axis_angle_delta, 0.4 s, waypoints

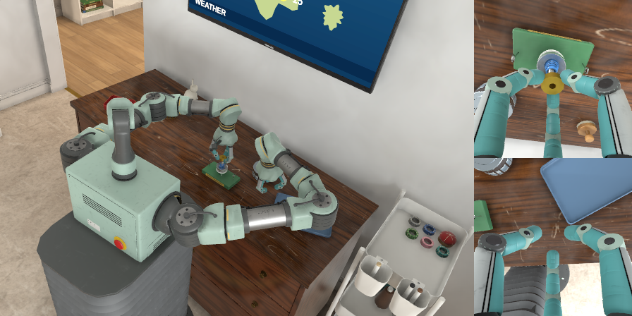R 480 -263 169, 31 -3 -95, -65 -73 -19, 34, tips 0 -25 146, 22 13 147, -22 12 147. L 556 -10 110, 0 0 -100, -57 82 0, 24, tips 0 19 147, 17 -11 146, -18 -10 147. Base. Camera -579 -641 1216, 68 34 -65, 53 -84 12

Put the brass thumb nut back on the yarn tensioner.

right position: 0.0 0.0 0.1; rotation: 0.97 -0.10 -0.22 0.1; gripper: 3.4; thumb: 0.0 0.0 0.0; index: 0.1 0.1 0.0; middle: 0.1 0.0 0.0
left position: -0.3 -0.3 -0.3; gripper: 0.9; thumb: -0.1 -1.1 -0.5; index: -1.0 0.7 -0.5; middle: 1.3 0.8 -0.6
base: 0.0 0.0 0.0
